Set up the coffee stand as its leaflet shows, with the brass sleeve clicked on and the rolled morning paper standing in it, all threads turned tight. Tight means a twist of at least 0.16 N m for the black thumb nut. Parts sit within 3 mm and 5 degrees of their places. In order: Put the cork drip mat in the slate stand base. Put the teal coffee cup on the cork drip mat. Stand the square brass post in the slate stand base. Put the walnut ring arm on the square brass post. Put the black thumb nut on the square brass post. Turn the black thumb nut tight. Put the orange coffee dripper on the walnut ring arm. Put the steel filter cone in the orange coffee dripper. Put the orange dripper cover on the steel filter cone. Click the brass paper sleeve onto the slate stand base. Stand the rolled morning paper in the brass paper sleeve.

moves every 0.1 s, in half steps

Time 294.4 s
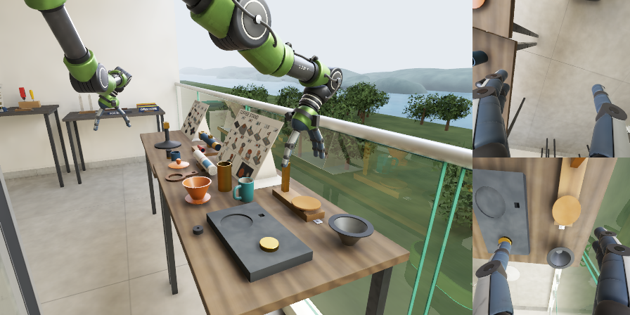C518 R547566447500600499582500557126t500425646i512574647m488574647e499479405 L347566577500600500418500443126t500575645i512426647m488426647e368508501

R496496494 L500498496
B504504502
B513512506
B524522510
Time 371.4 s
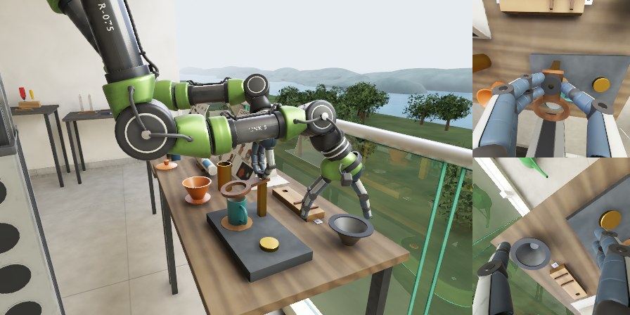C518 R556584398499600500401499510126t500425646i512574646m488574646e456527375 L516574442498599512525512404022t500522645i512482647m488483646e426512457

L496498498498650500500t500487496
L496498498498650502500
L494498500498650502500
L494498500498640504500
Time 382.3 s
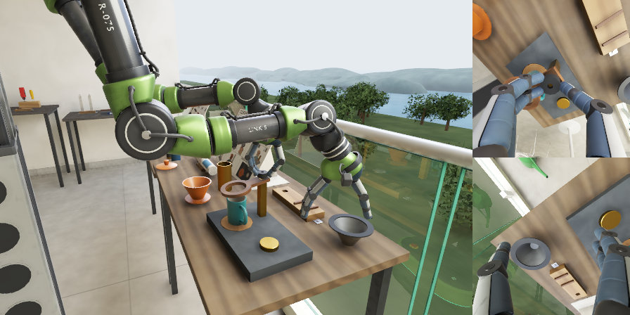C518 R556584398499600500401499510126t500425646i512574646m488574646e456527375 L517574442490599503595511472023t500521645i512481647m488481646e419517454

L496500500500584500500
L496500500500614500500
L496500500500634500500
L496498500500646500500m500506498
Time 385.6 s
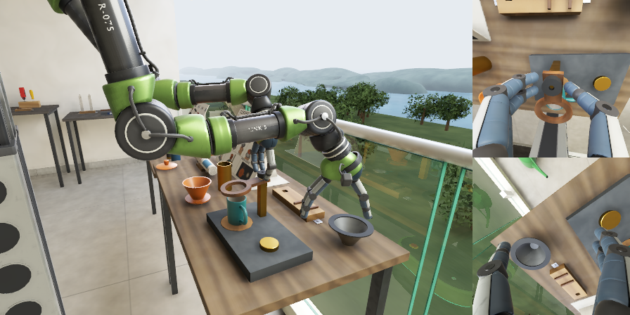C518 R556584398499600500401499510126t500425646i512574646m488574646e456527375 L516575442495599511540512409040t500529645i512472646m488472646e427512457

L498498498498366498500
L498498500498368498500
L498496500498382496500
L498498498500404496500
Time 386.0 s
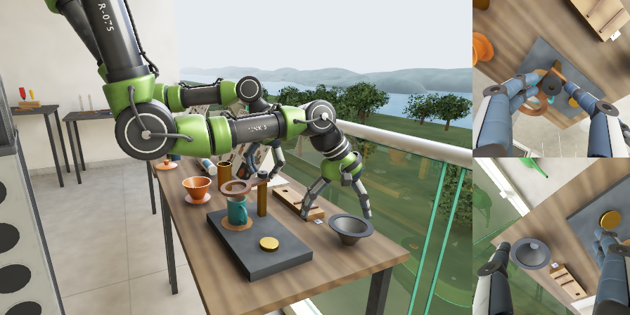C518 R556584398499600500401499510126t500425646i512574646m488574646e456527375 L516574443489599505588512455040t500529645i512472646m488472646e421516455

L500498498500436496500
hold
hold
hold
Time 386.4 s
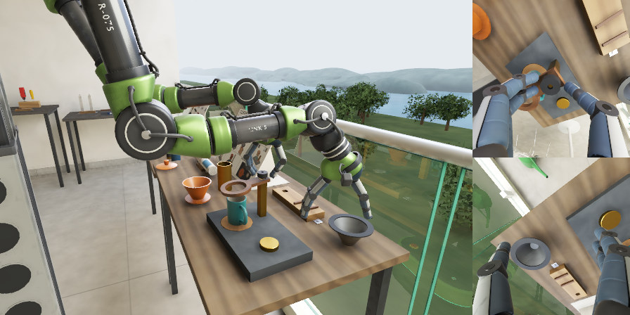C518 R556584398499600500401499510126t500425646i512574646m488574646e456527375 L517575442490599503596510474040t500529645i512472646m488472646e419517454

hold
hold
Lt500496500i500504500m500503500
Lt500495500m500504500
Li500504500
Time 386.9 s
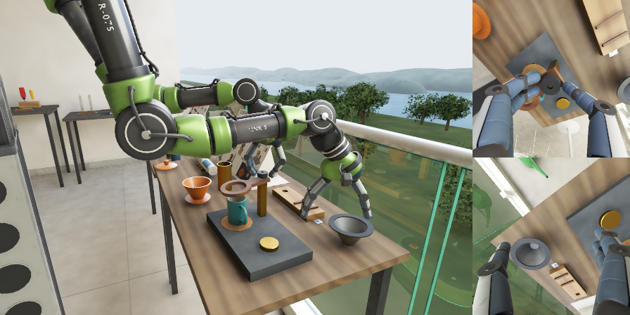C518 R556584398499600500401499510126t500425646i512574646m488574646e456527375 L517575442490599503596510474033t500525645i512475646m488475646e419517454

Lt500495500i500504500m500504500
Lt500495500i500504500m500504500
Li500504500
Lt500501500i500504500m500504500
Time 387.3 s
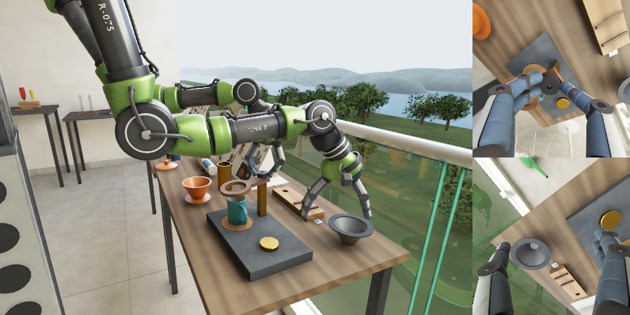C518 R556584398499600500401499510126t500425646i512574646m488574646e456527375 L517575442490599503596510474026t500522646i512479647m488479646e419517454

Li500499500
Lt500494498i500503499m500502499
Lt500487496i500506498m500504499
L496498500500504500500i500507498
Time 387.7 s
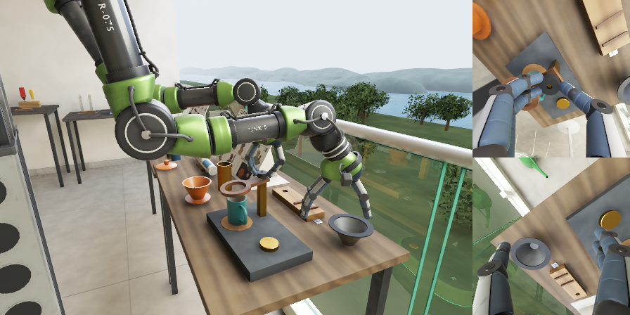C518 R556584398499600500401499510126t500425646i512574646m488574646e456527375 L517575442490599503596510474024t500520645i512479646m488479646e419517454

L496496500500522500500t500491497m500506498
L494496498502548500500i500508498m500507498
L494496498502584500500
L496498498500616500500t500491497i500509497
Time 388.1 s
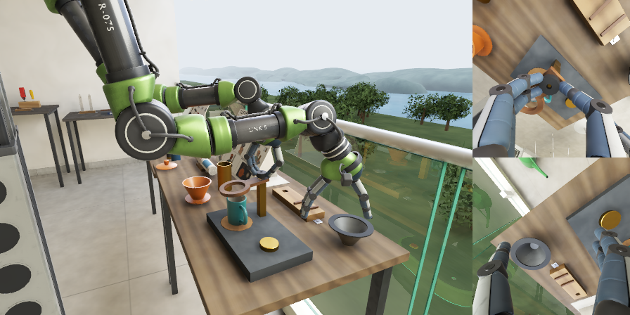C518 R556584398499600500401499510126t500425646i512574646m488574646e456527375 L516575442490599507585512449023t500520645i512479647m488480646e419516455

L496498500500636500500
L498498500498646500500
L498498498498648500500m500507498
L498498498498650500500t500489497i500510497m500508498
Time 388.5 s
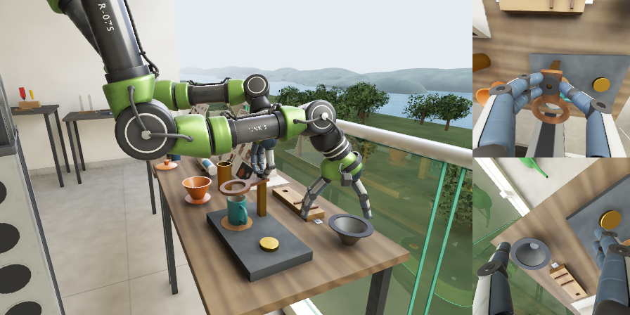C518 R556584398499600500401499510126t500425646i512574646m488574646e456527375 L516575442497599512525512404023t500520645i512479646m488480646e425513456

L496498500498650500500t500488496i500512496m500509497
L496496500498650500500
L496496500498650502500
L494498500498646502500
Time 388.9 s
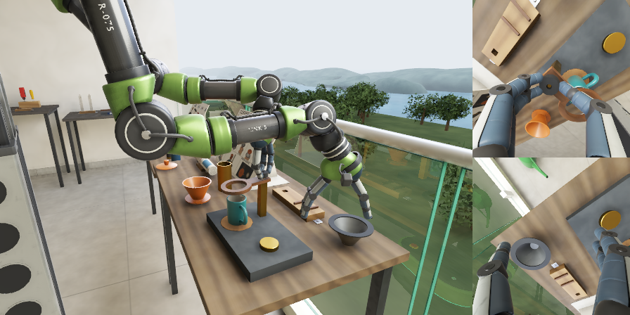C518 R556584398499600500401499510126t500425646i512574646m488574646e456527375 L516575442507599510448512415023t500519645i512479646m488480646e434506456

L494496500500628502500
L494496500500604502500
L494496500500568502500
hold
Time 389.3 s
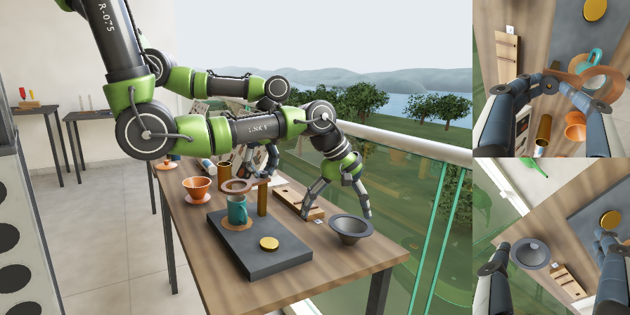C518 R556584398499600500401499510126t500425646i512574646m488574646e456527375 L516575442510599504412511454023t500519645i512479646m488480646e440501454

Lt500492498i500508498m500506499
hold
Lm500506498
Li500508497
Lt500494498i500506498m500504498
L498498500t500498500i500502500m500501500
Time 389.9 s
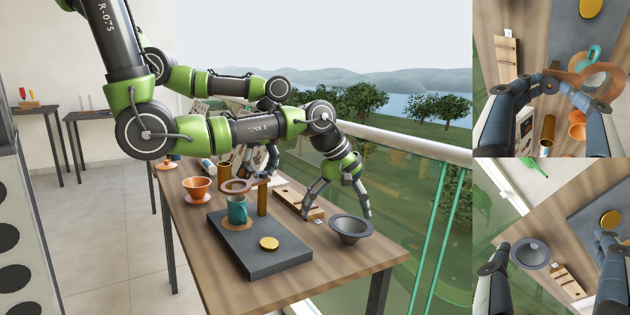C518 R556584398499600500401499510126t500425646i512574646m488574646e456527375 L516575442510599504410511457024t500520645i512479646m488480646e441500454

L500498500502496500500t500501500i500499500m500499500
L500498500502486500500t500502500i500498500m500498500
L498498500500472500500t500503500i500497500m500497500
L498498500500448500500t500504500i500495500m500496500
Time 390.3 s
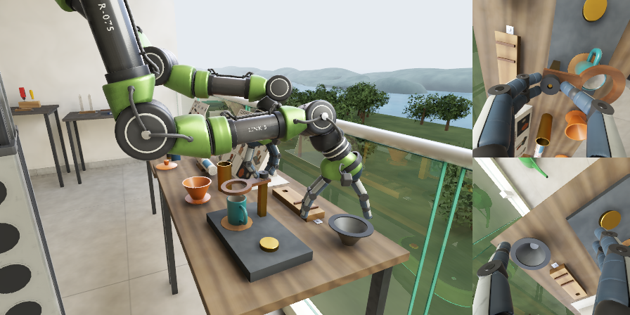C518 R556584398499600500401499510126t500425646i512574646m488574646e456527375 L516574442509599506415511449030t500524646i512477647m488477646e442499454

L498498500500424500500t500506500i500495500m500495500
L498498500500398498500t500506500
L496498500500382498500m500497500
L496498498498372498500t500501500
